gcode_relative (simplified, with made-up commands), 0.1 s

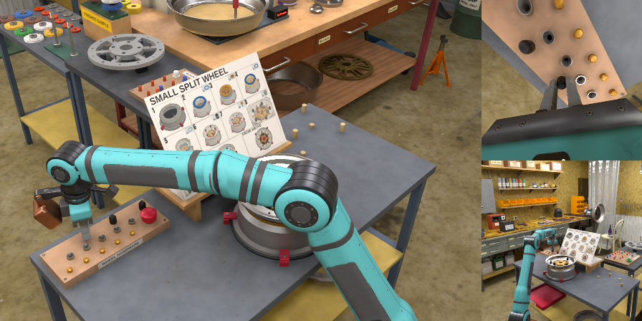R 652 626 23, 0 0 -100, -99 15 0, 18. Base. Camera -378 736 986, 70 -38 -60, -46 -89 2

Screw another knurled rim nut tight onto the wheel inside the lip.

G91 G1 X-0.1 Y0.0 Z5.1 A0.0 B0.0 C0.0 S10.8
